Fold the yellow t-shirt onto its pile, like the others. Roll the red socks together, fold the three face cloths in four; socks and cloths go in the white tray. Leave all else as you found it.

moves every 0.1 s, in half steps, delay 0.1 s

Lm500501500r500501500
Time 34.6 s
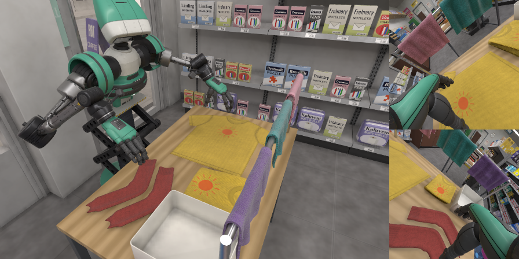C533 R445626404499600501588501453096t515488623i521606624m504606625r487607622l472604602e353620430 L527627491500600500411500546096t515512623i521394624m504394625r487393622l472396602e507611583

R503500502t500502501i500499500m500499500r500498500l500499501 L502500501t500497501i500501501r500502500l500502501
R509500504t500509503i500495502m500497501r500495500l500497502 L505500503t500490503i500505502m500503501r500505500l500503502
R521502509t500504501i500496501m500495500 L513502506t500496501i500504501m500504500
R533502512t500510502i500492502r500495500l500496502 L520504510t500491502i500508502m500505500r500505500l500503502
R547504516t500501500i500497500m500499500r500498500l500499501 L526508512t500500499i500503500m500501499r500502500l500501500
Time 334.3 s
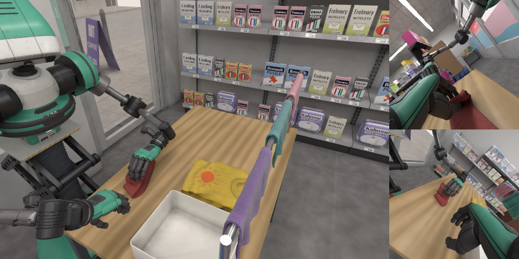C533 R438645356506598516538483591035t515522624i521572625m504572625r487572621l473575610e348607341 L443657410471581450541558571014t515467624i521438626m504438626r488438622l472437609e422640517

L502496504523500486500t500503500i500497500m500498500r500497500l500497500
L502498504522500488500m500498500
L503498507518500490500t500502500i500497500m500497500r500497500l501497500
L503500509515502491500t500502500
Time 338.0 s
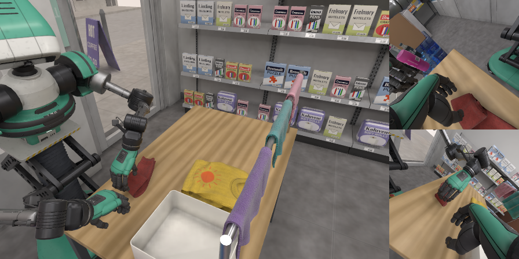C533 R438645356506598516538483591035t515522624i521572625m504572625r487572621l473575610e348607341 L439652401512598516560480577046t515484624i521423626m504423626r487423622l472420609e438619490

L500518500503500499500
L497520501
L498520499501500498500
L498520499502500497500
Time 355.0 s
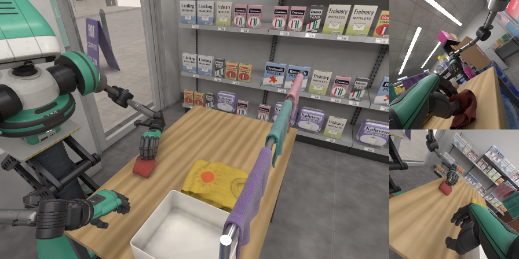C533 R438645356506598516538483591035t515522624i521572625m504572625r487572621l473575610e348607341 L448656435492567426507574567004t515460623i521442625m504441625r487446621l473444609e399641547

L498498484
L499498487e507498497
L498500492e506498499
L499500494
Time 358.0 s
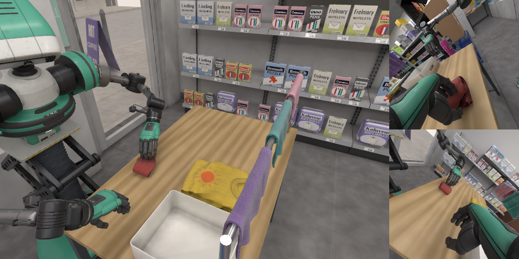C533 R438645356506598516538483591035t515522624i521572625m504572625r487572621l473575610e348607341 L449656442497598481514519597037t515479624i521427626m504427625r487426622l472424610e419620549

L500472496516502498500t500503500i500497500m500497500r500497500l500497500
L500472496514504497500r500498500
L500472496511504498500t500503500i500497500m500497500r500497500l500497500
L501474498511502498500
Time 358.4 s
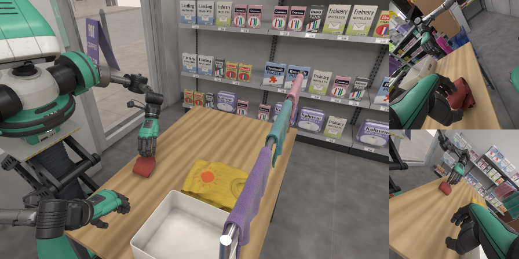C533 R438645356506598516538483591035t515522624i521572625m504572625r487572621l473575610e348607341 L449651442499600491517509598043t515482624i521424626m504424625r487423622l472421610e423620545

L501480498508500498500t500503500i500497500m500497500r500497500l500497500
L499486497506500499500
hold
hold
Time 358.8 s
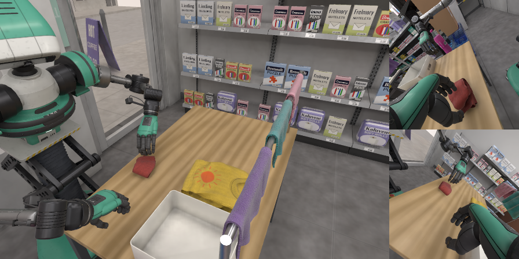C533 R438645356506598516538483591035t515522624i521572625m504572625r487572621l473575610e348607341 L449647441500600496517504598049t514485624i521421626m504421625r487421622l472418610e426619542

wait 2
R501498503i500501500m500501500r500501500 L502496504
R500498507t500498500i500502500m500502500r500502500l500501500 L505494508497500501500
R500498514498500499500 L510488514494498501500
R501496520497498501500i500502500r500502500l500502500 L513486520494496501500
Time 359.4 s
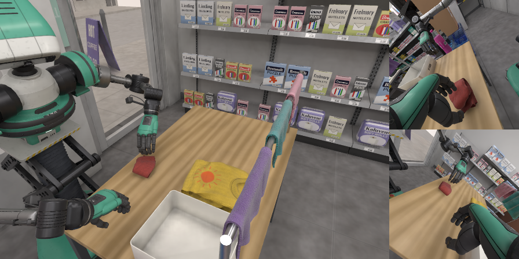C533 R438645356507598516538483591036t515521624i521572625m504573625r487573621l473575610e348607341 L450647442500600496517504598050t514485624i521421626m504420625r487420622l472418610e426619543

R503494528m500501500 L519482526494496501500
R505494537496498502500t501498500i500502500m500501500r500502500l499502500 L522480529492496502500
R505494541496498502500i500501500m500501500r500501500 L525482531490496501500
R505494544496496502500i500501500m500502500r500502500l500502500 L524482532490494501500
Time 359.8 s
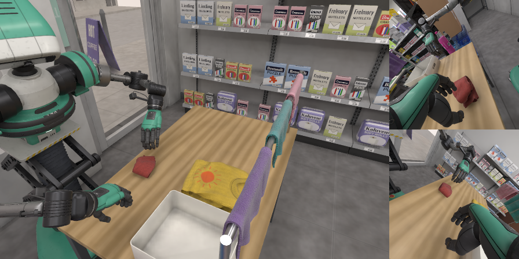C533 R439644362506599514538485591040t515520624i521575625m504574625r487575622l473577610e348608341 L453644447499600491514509599050t514485624i521421626m504420625r487420622l472418610e424616547

R506492549496496502500t500499500i500501500r500501500 L526486533490494501500
R507492552494496501500t500498500i500502500m500502500r500502500l500502500 L526488533489496502500m500501500l500501500
R506492554494496501500 L530492534489496502500
R506494556494496501500t500498500m500501500 L534492536490496501500i500501500
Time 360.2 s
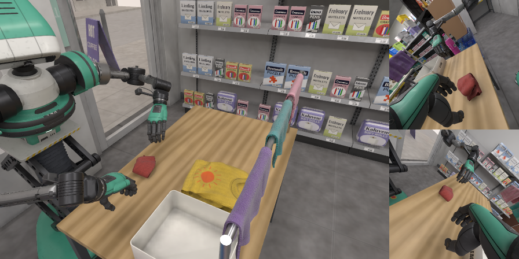C533 R440643371504599511535488593043t515518624i521576625m504576625r487577621l473579610e351608342 L459640453498599483511517598050t514485624i521421626m504420625r487420622l472418610e420611553

R506494556494496501500i500501500m500501500e519494507 L539494539490494501500
R506494556494496501500t500498500i500501500m500502500r500501500l500501500e521492509 L544496543487494501500t501498500r500501500e487476520
R507494555496496502500i500501500e522494510 L549496546487494501500t500499500
R507496555496496502500i500502500r500502500l500502500e523496512 L552496548487494501500i500501500l500501500
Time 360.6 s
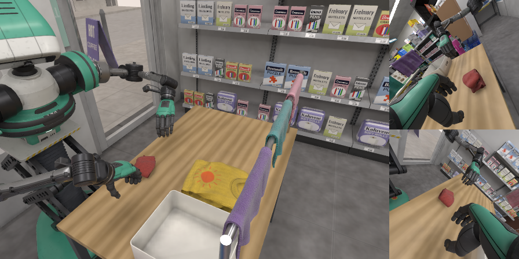C533 R441642382503600507533493594046t515516624i521577625m504578625r487578621l472580610e354607343 L466639460498597475507525597049t515485624i521421626m504421625r487420622l472419610e417607558

R507498552494496501500m500501500 L552496548487494501500m500501500
R506498554494494501500t500498500i500502500m500501500r500502500l500502500 L551498547487496501500t500499500r500501500
R506500554494496501500 L548500543488496500500
R507500552496496502500i500501500m500501500r500502500 L546498539488496500500i500501500
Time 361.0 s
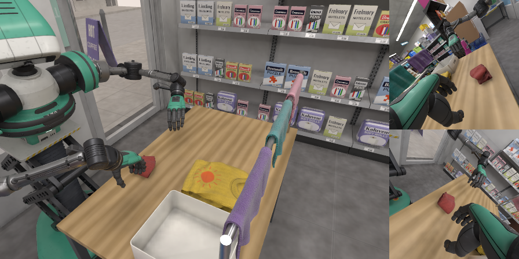C533 R443642393501600503530496595049t515515624i521579625m504579625r487580621l473582610e359606346 L477638470499594466503534594047t515484624i521422626m504422625r487421622l472420610e416606559

R507504555494496501500m500501500 L542498534490496501500
R507504559494494501500t500499500i500501500m500502500l500501500 L534498529493496500500r500501500l500501500
R507506564494494501500 L525498521496496500500m500501500
R507508566494494501500t500498500i500502500r500501500l500502500 L515498514496498500500
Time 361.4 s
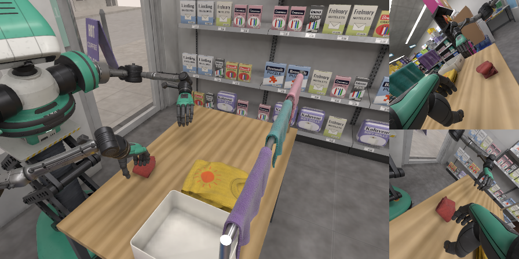C533 R444642404500600500527500596052t515513624i521580625m504581625r487581621l473583610e364606350 L486638476499591459501541591046t515484624i521423626m504422625r487422622l472420610e417610557

R508510569493494500500e535492530 L507498507
R508510569493494500500m500501500r500502500
R507510566493494500500 L500500500
R507512564493496503500t500499500i500501500m500502500l500501500
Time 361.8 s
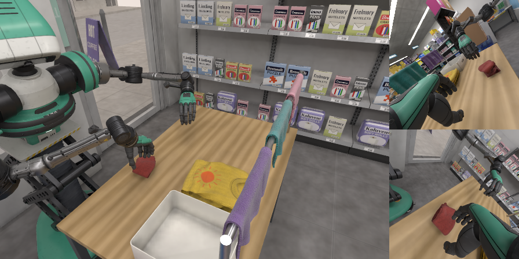C533 R446644418499600495522505597055t515512624i521582625m504582625r487582621l473585610e372605356 L488638478500590457500543590046t515484624i521423626m504423625r487423622l472420610e417611557

R508510562494496501500
R507510559494494501500t500498500i500502500r500501500l500501500
R506508554494494501500m500501500
R505508548496496500500m500501500r500502500l500501500
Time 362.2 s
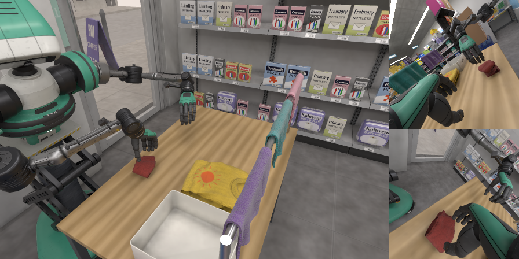C533 R447646430498600490519510598057t515511624i521583625m504583625r487584621l473586610e378605364 L488638478500591458500542591046t515484624i521423626m504423625r487423622l472420610e417611557

R505508541496498500500
R503506533497498501500t500499500i500501500m500501500l500501500
R503504521497498501500m500501500
R502502516t500499500
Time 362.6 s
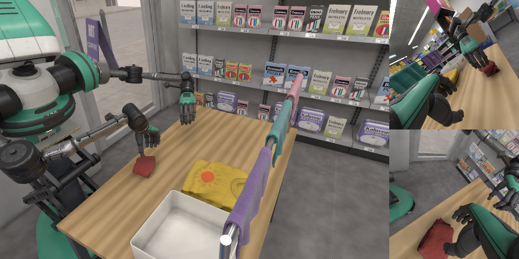C533 R448648439497599487516513598059t515510624i521584625m504584625r487585621l473587609e382605371 L488638478500591458500542591046t515484624i521423626m504423625r487423622l472420610e417611557

hold
hold
hold
R500502500
R500506500
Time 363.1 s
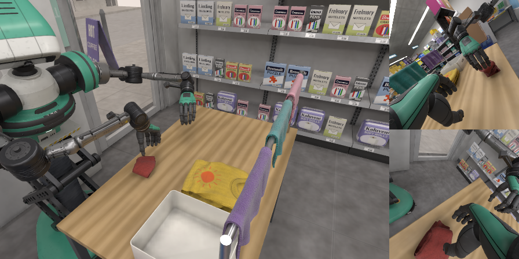C533 R449648441497599486516514598061t515509624i521585625m504585625r487585621l473588609e383605373 L488638478500591458500542591046t515484624i521423626m504423625r487423622l472420610e417611557

R499510502497500501500
R499514502e502496501
R499518502496500500500
R499520502496500500500
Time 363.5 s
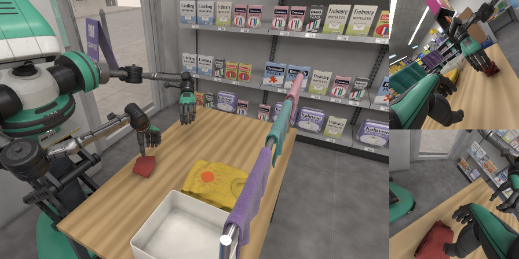C533 R449650441497599485516515598061t515509624i521585625m504585625r487585621l473588609e383605373 L488638478500591458500542591046t515484624i521423626m504423625r487423622l472420610e417611557

R498522503494500501500
R498526503494500501500
R501526503494500501500
R501526503496500500500
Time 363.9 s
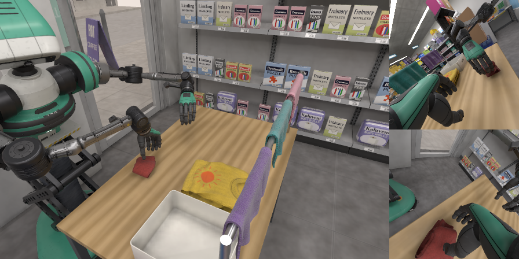C533 R448655441497598482516519597061t515509624i521585625m504585625r487585621l473588609e384605374 L488638478500591458500542591046t515484624i521423626m504423625r487423622l472420610e417611557

R499524502496500500500
R498522503494500501500
R499518502
R499516502497500501500
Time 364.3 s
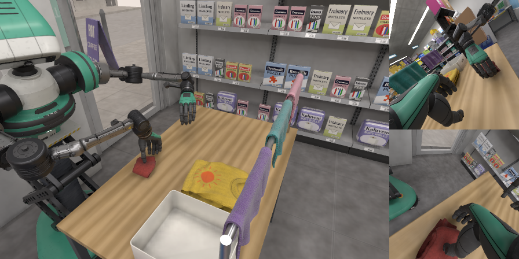C533 R448660441496598478516522596061t515509624i521585625m504585625r487585621l473588609e384607376 L488638478500591458500542591046t515484624i521423626m504423625r487423622l472420610e417611557

R499512502
R499508502497500501500
hold
hold
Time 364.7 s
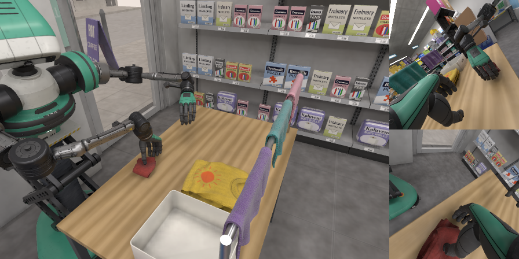C533 R448663442496597477515524596061t515509624i521585625m504585625r487585621l473588609e385608377 L488638478500591458500542591046t515484624i521423626m504423625r487423622l472420610e417611557

R500500500
Rt501499501
hold
hold
R500502500
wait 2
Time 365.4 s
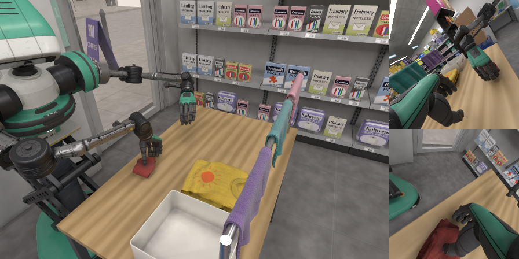C533 R448663442496597476515524596062t515508625i521585625m504585625r487585621l473588609e385608377 L488638478500591458500542591046t515484624i521423626m504423625r487423622l472420610e417611557

R498502499t500501499
hold
hold
R500500500
Ri500501500
Ri499501500
R500502500
R500504500
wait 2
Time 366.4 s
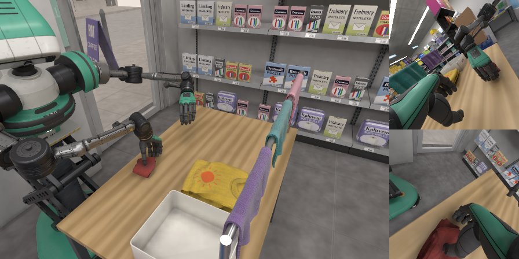C533 R448663442496597476515524596061t515508624i521584625m504585625r487585621l473588609e385608378 L488638478500591458500542591046t515484624i521423626m504423625r487423622l472420610e417611557

hold
Rt501500501m500501500
Ri500502501
hold
Rt500501500i500503500
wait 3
Ri500502500m500499500r500499500
R499504497498500499500t500502500i500499500r500496500l500496500
R498502496496500500500t500506500i500497500m500498500r500494500l500494500
R499502494t501511500i500494500m500497500
R499504494494500501500t501508500i500495500l500497500
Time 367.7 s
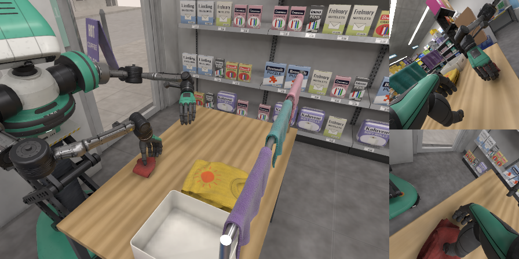C533 R448663442496597476515525596059t515510625i521584625m504585625r487582621l473584610e385608377 L488638478500591458500542591046t515484624i521423626m504423625r487423622l472420610e417611557

R499502494t501510499i500493500m500496500r500496500l500497500
R499502494494500501500t500505499m500495500r500495500l500495500
R499502494494500501500t500508498i500493499m500494499r500494500l500495500
R499502497494500501500t500497500i500499500m500498500r501500500l500500499
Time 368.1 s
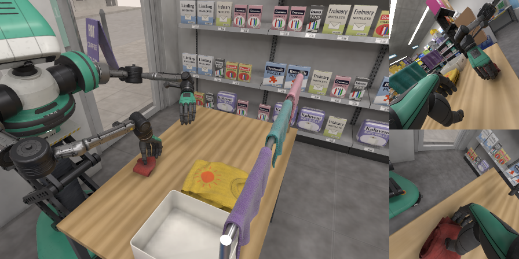C533 R448664441496596473515528595043t515520624i521576625m504580625r487577621l473579610e385607378 L488638478500591458500542591046t515484624i521423626m504423625r487423622l472420610e417611557

R499500497496500500500i500501500m500498500l500502500
R499500497494500501500t500497501i500501501m500498501r500501500l500501500
R499500494494500501500t500502500i500499500m500500501r500495500l500495500
R499502494493500500500t500507500i500496500m500499500
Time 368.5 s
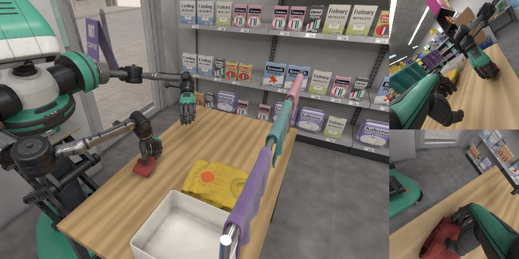C533 R448664440495595469515531594042t515518624i521575625m504576625r488576621l473579609e385606378 L488638478500591458500542591046t515484624i521423626m504423625r487423622l472420610e417611557

R499502494493500500500t501511498i500494499m500498499r500495500l500495500
R499502497492500502500t501511498i500494499m500497499
R499502497492500502500t501509498i500495499m500497499r500497500l500497500
R499500497492500502500i500496500m500497500
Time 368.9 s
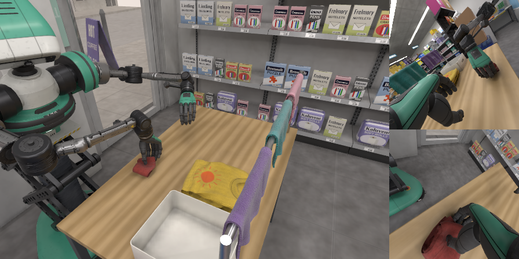C533 R448664439494593465515536592029t516528623i521569625m504574625r488570621l473572609e386605379 L488638478500591458500542591046t515484624i521423626m504423625r487423622l472420610e417611557

R498500496492500502500t500504500i500497500r500497500l500497500
R499500497492500502500t500504500i500497500m500498500
R499500497490500501500t500504500i500497500m500497500r500497500l500497500
R500500496490500501500t500504499i500497499m500497500r500497500l499497500
